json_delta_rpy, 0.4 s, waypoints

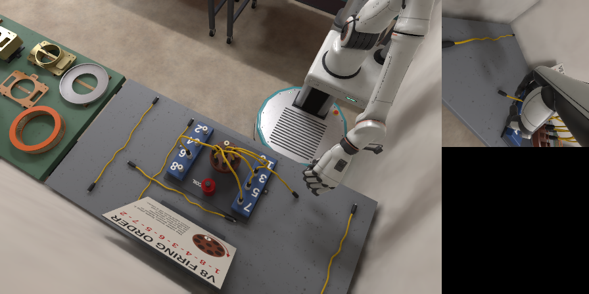R 600 77 117, 7 -43 -90, 99 16 0, 13, tips 25 42 155, 25 91 157, 9 62 105, -14 57 94, -30 56 85. Base. Camera 1004 -84 1129, -32 -18 -93, -48 88 -1

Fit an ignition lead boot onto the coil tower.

{"arm": {"position": {"x": 1.7, "y": -0.9, "z": -0.7}, "rotation": {"roll": 0.0, "pitch": -0.2, "yaw": 0.0}, "grip": 0.09, "thumb": {"thumb_x": -0.3, "thumb_y": 0.8, "thumb_z": -0.1}, "index": {"index_x": 0.0, "index_y": -0.8, "index_z": -0.7}, "middle": {"middle_x": 0.0, "middle_y": 0.2, "middle_z": -0.7}, "ring": {"ring_x": 0.0, "ring_y": 0.0, "ring_z": 0.1}, "little": {"little_x": 0.0, "little_y": 0.4, "little_z": -0.5}}, "base": {"forward": 49.6, "left": 1.1, "turn_left": 0.0}}
